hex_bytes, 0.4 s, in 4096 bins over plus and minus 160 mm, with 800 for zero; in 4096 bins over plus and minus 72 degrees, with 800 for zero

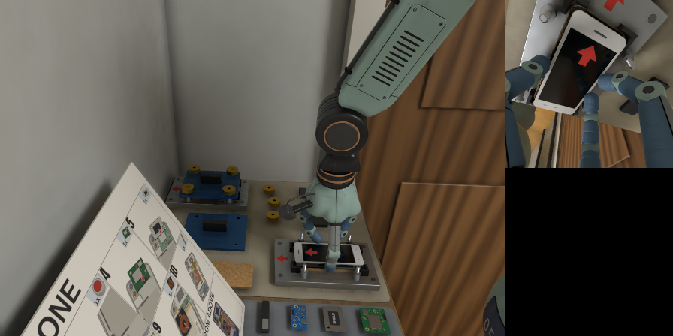R 147 478 558, 5 99 12, 4 -12 99, 43, tips 0 -53 147, 14 12 146, -14 11 147. Base. Camera 519, 1 50 86, 100 -2 0

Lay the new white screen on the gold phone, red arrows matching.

80E7FB8428878047F8CDE800800800800800800800800800800800800
